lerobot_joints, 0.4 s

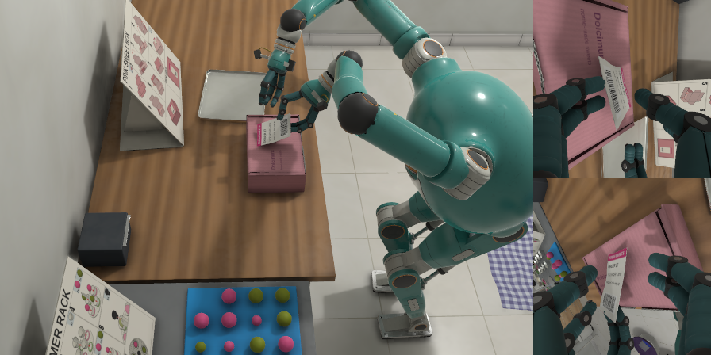R joints 135 83 -89 107 -64 51 -12, 571 -116 959, 31 55 -77, -34 -70 -63, 54, tips 0 -36 145, 12 36 146, -12 36 146. L joints 152 33 -93 107 -102 96 103, 515 -31 956, 69 23 -69, 72 -10 69, 30, tips 0 22 142, 12 -25 145, -12 -25 145. Torso joints 318. Base. Camera 627 1215 2094, -3 -67 -74, -100 2 3
{"right_j1.pos": 135.5, "right_j2.pos": 82.5, "right_j3.pos": -89.0, "right_j4.pos": 107.3, "right_j5.pos": -64.2, "right_j6.pos": 51.4, "right_j7.pos": -12.4, "right_grip.pos": 43, "right_thumb_x.pos": 0.0, "right_thumb_y.pos": -35.5, "right_thumb_z.pos": 145.1, "right_index_x.pos": 11.5, "right_index_y.pos": 35.7, "right_index_z.pos": 146.3, "right_middle_x.pos": -11.5, "right_middle_y.pos": 36.0, "right_middle_z.pos": 146.2, "left_j1.pos": 152.4, "left_j2.pos": 32.5, "left_j3.pos": -93.0, "left_j4.pos": 107.0, "left_j5.pos": -101.8, "left_j6.pos": 96.5, "left_j7.pos": 103.0, "left_grip.pos": 24, "left_thumb_x.pos": 0.0, "left_thumb_y.pos": 21.9, "left_thumb_z.pos": 142.5, "left_index_x.pos": 11.5, "left_index_y.pos": -25.4, "left_index_z.pos": 144.8, "left_middle_x.pos": -11.5, "left_middle_y.pos": -25.5, "left_middle_z.pos": 144.7, "t1.pos": 318.3, "forward.pos": 0.0, "left.pos": 0.0, "turn_left.pos": 0.0}

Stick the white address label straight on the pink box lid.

{"right_j1.pos": 130.5, "right_j2.pos": 75.9, "right_j3.pos": -83.8, "right_j4.pos": 94.5, "right_j5.pos": -51.7, "right_j6.pos": 62.9, "right_j7.pos": -37.9, "right_grip.pos": 36, "right_thumb_x.pos": 0.0, "right_thumb_y.pos": -32.6, "right_thumb_z.pos": 145.1, "right_index_x.pos": 11.5, "right_index_y.pos": 32.1, "right_index_z.pos": 146.6, "right_middle_x.pos": -11.5, "right_middle_y.pos": 32.3, "right_middle_z.pos": 146.5, "left_j1.pos": 152.6, "left_j2.pos": 21.8, "left_j3.pos": -97.7, "left_j4.pos": 98.0, "left_j5.pos": -99.9, "left_j6.pos": 101.3, "left_j7.pos": 97.4, "left_grip.pos": 31, "left_thumb_x.pos": 0.0, "left_thumb_y.pos": 27.1, "left_thumb_z.pos": 145.3, "left_index_x.pos": 11.5, "left_index_y.pos": -27.9, "left_index_z.pos": 146.7, "left_middle_x.pos": -11.5, "left_middle_y.pos": -27.7, "left_middle_z.pos": 146.3, "t1.pos": 318.9, "forward.pos": -0.1, "left.pos": 0.0, "turn_left.pos": 0.0}
